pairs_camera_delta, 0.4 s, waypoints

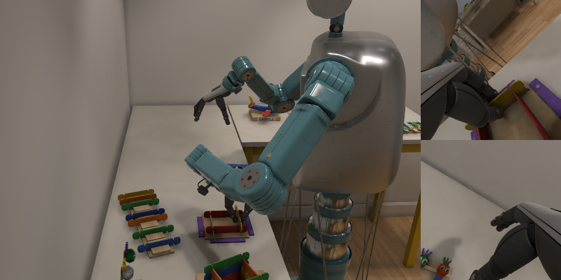R 6 -74 1565, -2 92 40, -96 -13 25, 96, tips 15 -12 123, 21 106 124, 4 106 125. L 84 232 1275, 4 91 41, -100 7 -6, 1, tips 16 -38 125, 24 -54 126, 6 -54 125. Base. Camera 1508, 2 -92 -40

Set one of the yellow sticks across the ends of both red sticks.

R: position x=-1 y=+0 z=+0 | L: position x=+0 y=+0 z=+0 grip=+7 thumb thumb_x=+0 thumb_y=+2 thumb_z=+0 index index_x=+0 index_y=-5 index_z=+0 middle middle_x=+0 middle_y=-4 middle_z=+0 | base forward=+0 left=+0 turn_left=+0.0
